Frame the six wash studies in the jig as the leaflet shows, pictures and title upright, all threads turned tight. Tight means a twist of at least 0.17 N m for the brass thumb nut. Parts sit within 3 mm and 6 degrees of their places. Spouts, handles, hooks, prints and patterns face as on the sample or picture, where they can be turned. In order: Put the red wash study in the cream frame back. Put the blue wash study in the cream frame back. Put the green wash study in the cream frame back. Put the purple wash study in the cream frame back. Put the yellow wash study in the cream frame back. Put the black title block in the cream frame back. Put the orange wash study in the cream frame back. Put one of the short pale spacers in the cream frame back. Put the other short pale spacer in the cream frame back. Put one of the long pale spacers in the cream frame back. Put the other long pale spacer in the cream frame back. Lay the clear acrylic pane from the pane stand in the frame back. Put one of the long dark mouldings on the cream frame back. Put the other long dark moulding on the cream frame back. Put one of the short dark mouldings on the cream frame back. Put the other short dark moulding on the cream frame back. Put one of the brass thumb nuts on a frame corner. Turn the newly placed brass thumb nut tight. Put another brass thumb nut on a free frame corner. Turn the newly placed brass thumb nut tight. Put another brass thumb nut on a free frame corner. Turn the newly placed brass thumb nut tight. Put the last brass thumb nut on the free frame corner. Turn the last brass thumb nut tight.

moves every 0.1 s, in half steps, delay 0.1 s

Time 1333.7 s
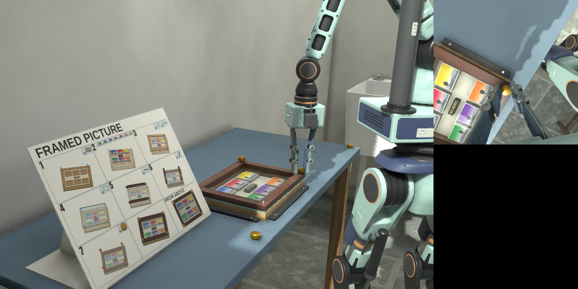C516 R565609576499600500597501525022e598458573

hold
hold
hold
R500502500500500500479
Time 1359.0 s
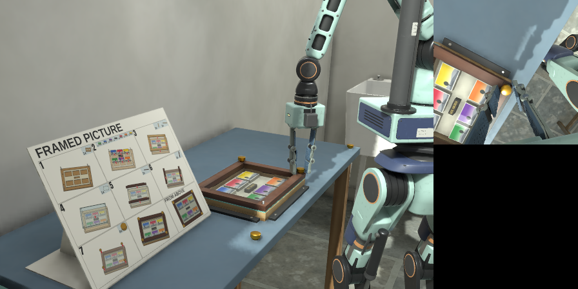C516 R565609576499600500597501525031e599458573

hold
hold
hold
hold
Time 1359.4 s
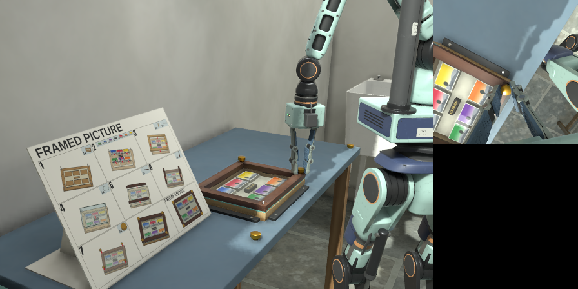C516 R565609576499600500597501525022e598458573

hold
hold
R500500500500500500510
hold
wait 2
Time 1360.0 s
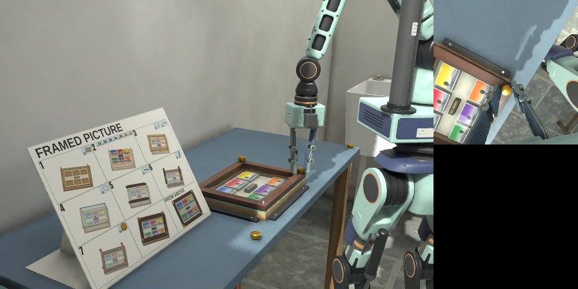C516 R565609576499600500597501525032e599458573

R500502500500500500479
hold
hold
hold
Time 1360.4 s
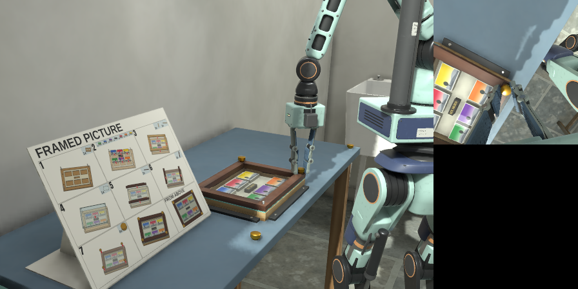C516 R565609576499600500597501525023e598458573

hold
hold
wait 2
R500500500500500500510
hold
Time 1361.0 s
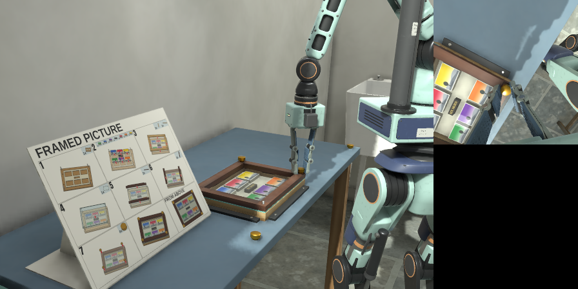C516 R565609576499600501597501525023e598458573

hold
hold
R500502500500500500480
hold
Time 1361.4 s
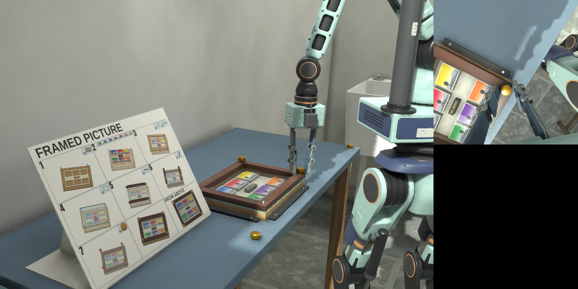C516 R565609576499600500597501525031e598458573

hold
hold
hold
hold
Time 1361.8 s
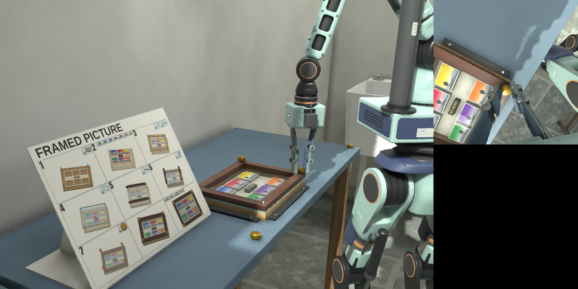C516 R565609576499600501597501525022e598458573

hold
hold
R500500500500500500510
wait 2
R500502500
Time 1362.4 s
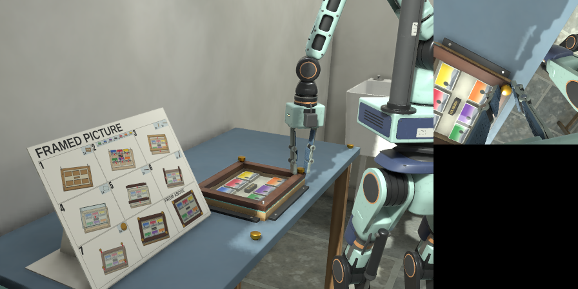C516 R565609576499600501597501525032e599458573

R500502500500500500479
hold
hold
hold
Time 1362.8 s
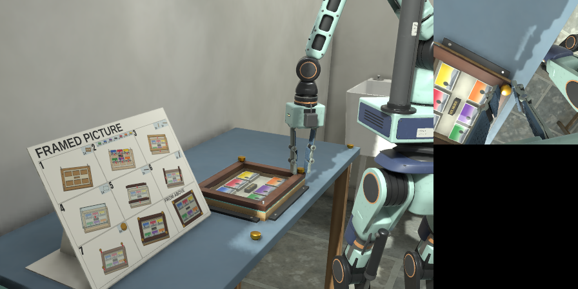C516 R565609576499600500597501525023e598458573

hold
hold
hold
hold
R500500500500500500510
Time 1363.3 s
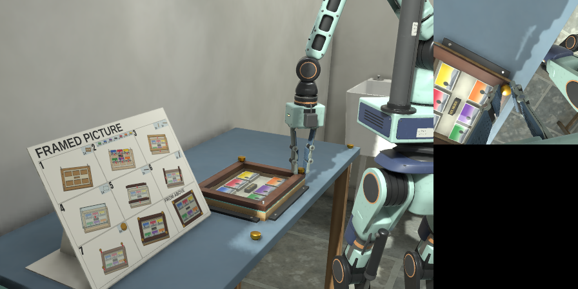C516 R565609576499600501597501525022e598458573

hold
hold
hold
R500502500500500500479
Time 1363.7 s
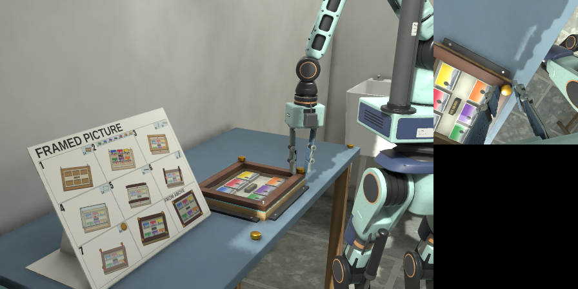C516 R565609576499600500597501525032e599458573

hold
hold
hold
hold
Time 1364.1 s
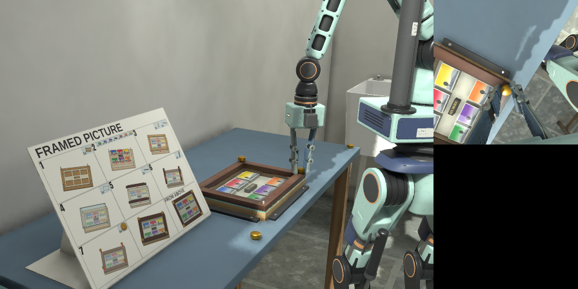C516 R565609576499600500597501525023e598458573

hold
hold
hold
R500500500500500500510
hold
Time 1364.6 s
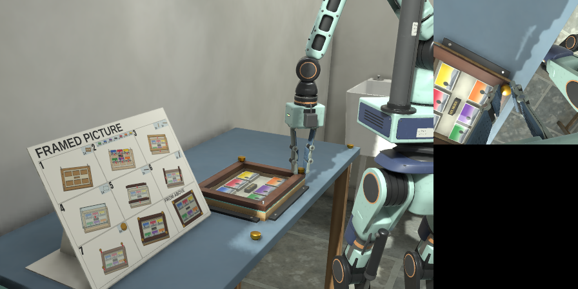C516 R565609576499600500597501525025e598458573

hold
hold
R500502500500500500490
R500502500500500500479
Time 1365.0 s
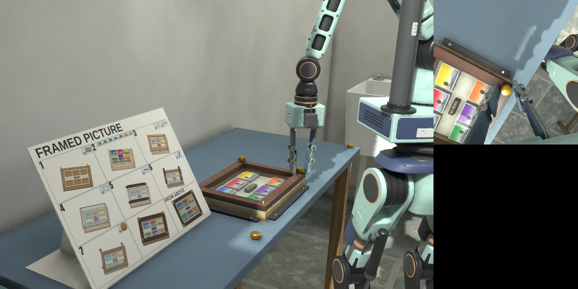C516 R565609576499600500597501525031e598458573

hold
hold
hold
hold
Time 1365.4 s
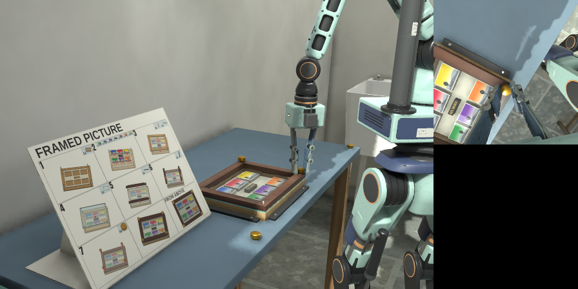C516 R565609576499600500597501525022e598458573

hold
hold
R500500500500500500510
hold
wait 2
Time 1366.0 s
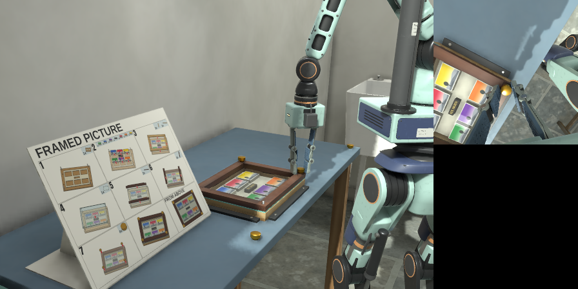C516 R565609576499600500597501525032e598458573

R500502500500500500479
hold
hold
hold
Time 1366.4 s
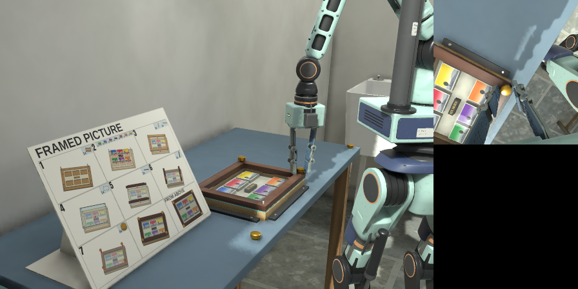C516 R565609576499600500597501525023e598458573

hold
hold
hold
hold
R500500500500500500510
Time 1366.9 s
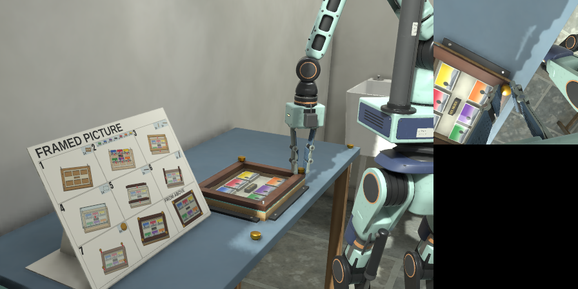C516 R565609576499600500597501525022e598458573

hold
hold
hold
R500502500500500500479
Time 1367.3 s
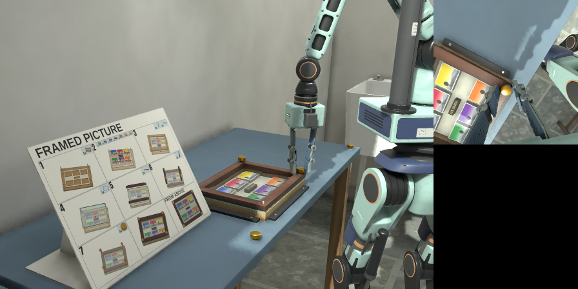C516 R565609576499600500597501525032e598458573

hold
hold
hold
hold
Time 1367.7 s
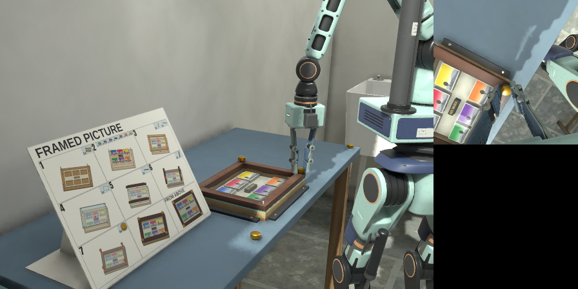C516 R565609576499600500597501525022e598458573

hold
hold
hold
R500500500500500500510
hold
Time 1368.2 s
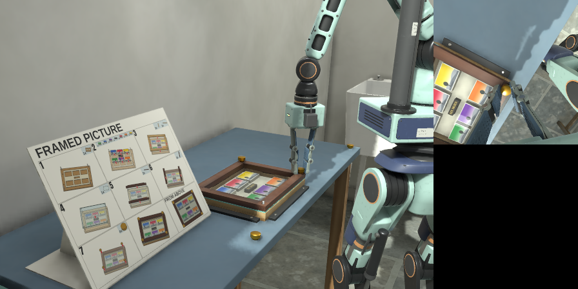C516 R565609576499600501597501525025e598458573

hold
hold
R500502500500500500479
hold
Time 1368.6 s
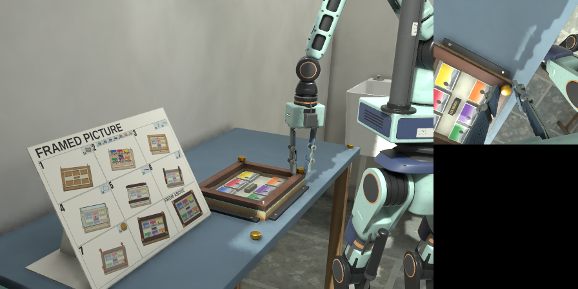C516 R565609576499600500597501525031e598458573

hold
hold
hold
hold
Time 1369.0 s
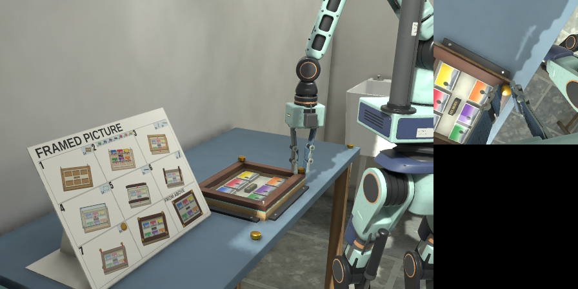C516 R565609576499600501597501525022e598458573

hold
hold
R500500500500500500510
hold
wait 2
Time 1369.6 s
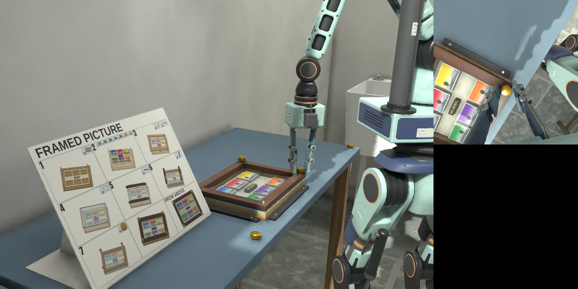C516 R565609576499600500597501525032e599458573

R500502500500500500479
hold
hold
hold
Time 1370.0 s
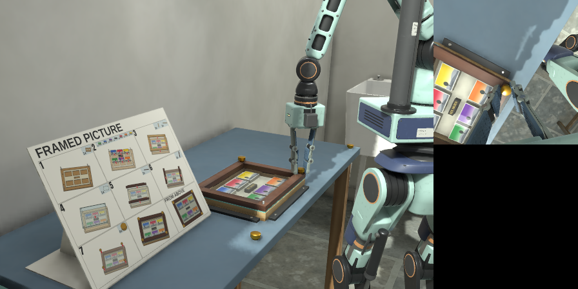C516 R565609576499600501597501525023e598458573

hold
hold
hold
hold
R500500500500520500500
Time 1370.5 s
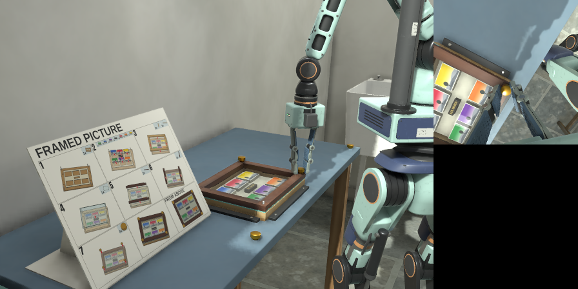C516 R565609576499600500597501525022e598458573

R500500500500542500500
R500500500500550500500
R498500500500552500500
R498500500500550500500e499502492
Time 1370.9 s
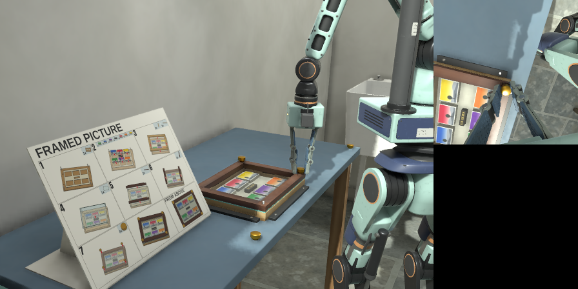C516 R565609576499600500600501490022e599458570

R498500500500550500500e498500500
R498500500500550500500e500502500
R498500500500550500500e500502500
R498500500500552500500
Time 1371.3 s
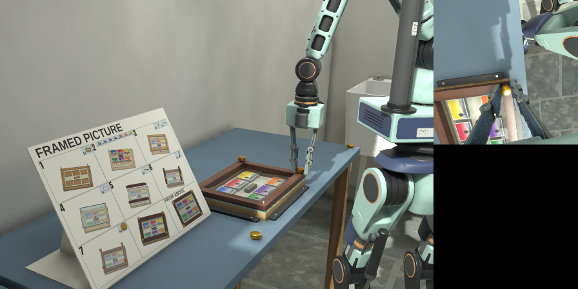C516 R565609576499600501589501454022e599458569

R498500500500550500500e498502500
R498500500500550500500
R498500500500548500500e500502502
R500500500500496500500e500500502
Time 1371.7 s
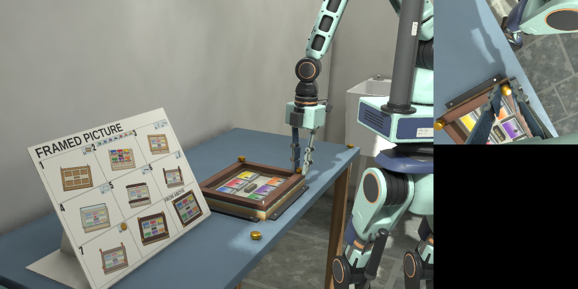C516 R565609576499600501566501425022e599458569

hold
hold
hold
hold
R500500500500526500500e499500504
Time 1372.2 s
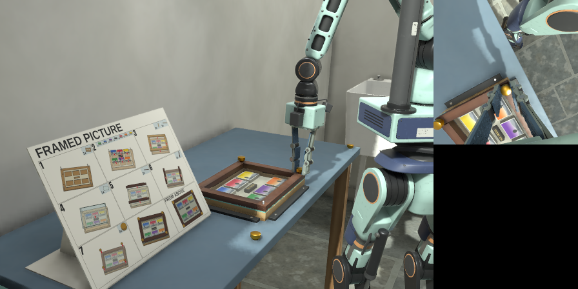C516 R565609576499600501573501432022e599458569

R500500500500550500500
R500500500500538500500
hold
hold
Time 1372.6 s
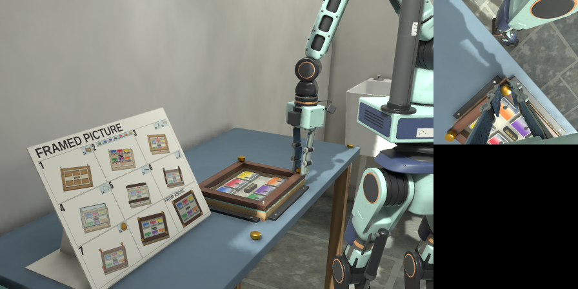C516 R565609576499600501555501417022e599459568

R500500500500516500500e499498508
R500500500500528500500
R500500500500520500500
R500500500500508500500
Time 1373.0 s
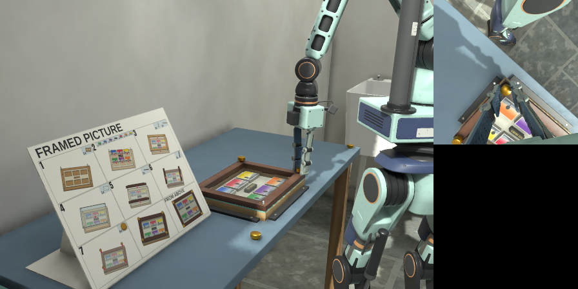C516 R565609576499600500544501410022e599458569

hold
hold
R500500500500512500500e500500502
R500500500500522500500
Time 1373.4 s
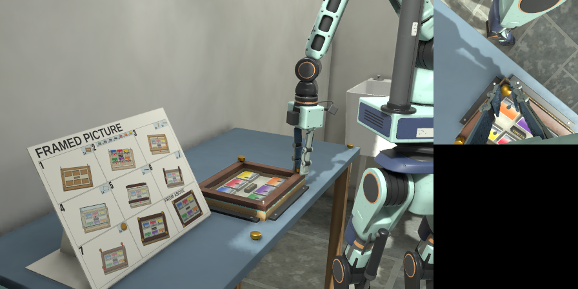C516 R565609576499600500540501408022e599458569

R500500500500516500500
Re497500504
hold
hold
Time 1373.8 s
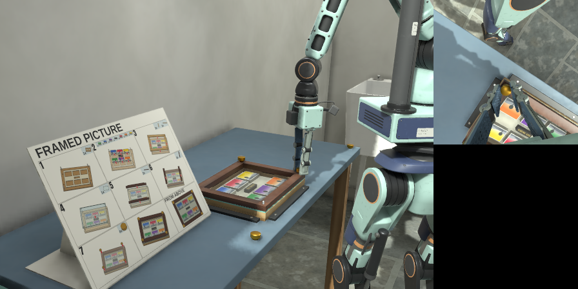C516 R565609576499600500533501406022e599458569

R498500500500500500510
R498500500500500500509
R500500500
hold
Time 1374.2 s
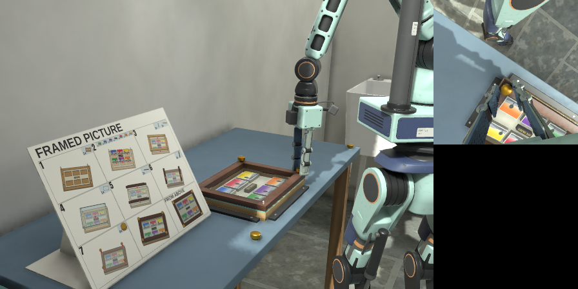C516 R565609576499600500533501406032e599458569

R502502500500492500500
R500502500500450500500
R500500500500404500500
R498500500500384500500
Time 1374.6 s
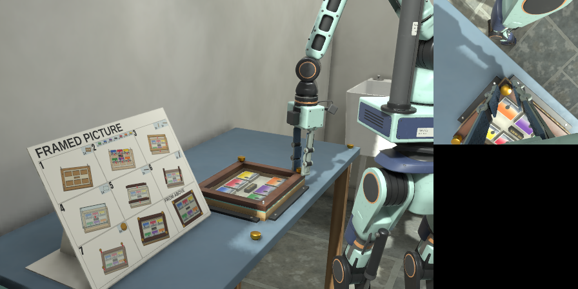C516 R565609576499600501564501424032e598458572

R498500500500380500500
R500500498500380500500
R500500498500382500500
R500500498500382500500
